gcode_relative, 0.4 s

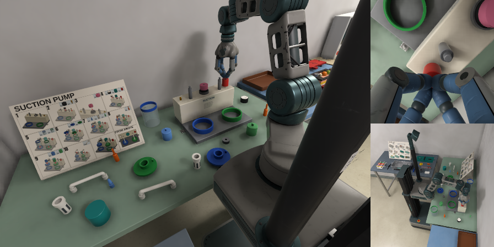R 571 -162 193, 0 0 -100, 100 -7 0, 3, tips 0 -11 155, 11 0 155, 0 11 155, -11 0 155. Base. Camera -130 376 534, 75 -30 -59, -43 -90 -9

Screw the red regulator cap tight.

G91 G1 X-0.3 Y-0.3 Z-0.3 A0.0 B-0.1 C49.7 S5.4
M100 (thumb) 0.0 -8.6 4.5
M100 (index) 12.4 0.0 7.5
M100 (middle) 0.0 12.6 7.6
M100 (ring) -11.5 0.0 7.3
